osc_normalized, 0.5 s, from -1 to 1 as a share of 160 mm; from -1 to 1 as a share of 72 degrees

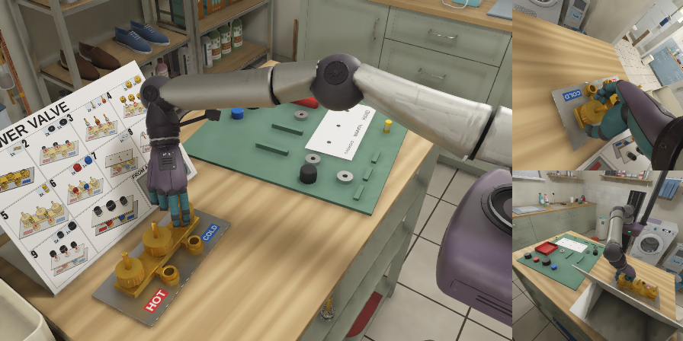R 634 239 918, 1 1 -100, -72 69 0, 55, tips 15 12 124, 24 82 126, 6 82 125, -10 40 66, -21 39 59. Base. Camera 115 682 1577, 45 -62 -64, -81 -59 0

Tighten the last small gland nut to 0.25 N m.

[-0.001, -0.003, -0.003, 0.000, 0.000, 0.000, -0.03, -0.001, 0.031, 0.000, 0.000, -0.036, 0.000, 0.000, -0.030, 0.000, 0.000, 0.000, 0.000, 0.000, 0.000, 0.000, 0.000, 0.000, 0.000]
